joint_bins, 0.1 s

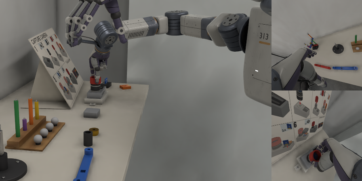R joints 50 91 -57 98 54 -94 105, 408 -649 98, 0 0 -100, -11 -99 0, 23, tips 14 21 124, 16 72 125, 6 45 63, -10 42 56, -22 42 51. L joints 111 8 -84 73 -106 89 -116, 624 -37 346, 0 0 -100, -100 0 0, 96, tips 15 12 123, 21 -106 124, 4 -106 125, -13 -107 122, -28 -104 102. Torso joints 678. Camera 889 675 447, -43 -86 -27, -90 44 4

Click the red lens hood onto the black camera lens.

127 127 127 127 128 129 128 20 128 128 128 128 128 128 128 128 128 128 128 128 128 128 128 128 127 128 127 128 128 128 255 128 128 128 128 128 128 128 128 128 128 128 128 128 128 128 128
